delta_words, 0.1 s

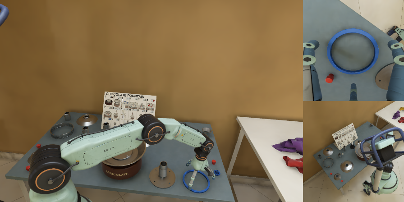R 294 872 740, 1 100 0, -100 1 9, 142, tips 0 -93 140, 81 47 140, -80 47 140. Base. Camera 913, 2 47 88, 100 -4 0

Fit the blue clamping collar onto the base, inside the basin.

R right 2 down 21 away 2t500505503i495497503m505497503 B500500500
